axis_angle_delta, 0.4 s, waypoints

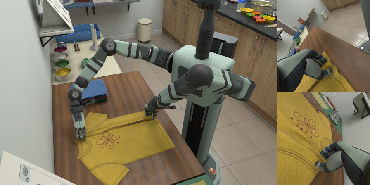R 576 -310 13, 1 1 -100, 55 83 1, 27, tips 13 22 104, 18 60 105, 4 63 105, -10 61 102. L 247 -134 13, -1 1 -100, 48 88 0, 25, tips 13 -23 103, 17 -59 104, 4 -63 104, -10 -61 102. Base. Camera 938 401 835, -59 -54 -60, -67 74 0

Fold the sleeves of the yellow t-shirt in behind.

right position: 0.0 0.0 -0.3; rotation: 0.18 0.97 -0.14 0.2; gripper: 0.0; thumb: 0.2 2.2 -0.6; index: 0.0 -1.5 -0.3; middle: 0.0 -1.0 -0.3; ring: 0.0 -0.5 0.0
left position: 0.0 0.1 -0.2; rotation: 1.00 0.01 0.04 0.2; gripper: 0.0; thumb: 0.1 -1.8 -0.5; index: 0.0 1.3 -0.2; middle: 0.0 1.0 -0.1; ring: 0.0 0.7 0.0
base: 0.0 0.0 0.0
